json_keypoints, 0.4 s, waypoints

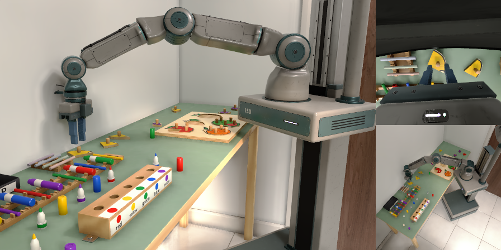R 716 -240 54, 0 0 -100, -76 -64 0, 30. Base. Camera 982 878 369, -50 -83 -24, -86 51 1
{"arm": {"points": [715.4, -240.6, 174.1, 734.8, -223.9, 54.2, 696.6, -256.2, 53.9]}, "base": [0.0, 0.0, 0.000]}

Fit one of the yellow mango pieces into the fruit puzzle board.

{"arm": {"points": [715.4, -240.1, 144.6, 735.3, -223.5, 24.8, 697.1, -255.9, 24.4]}}
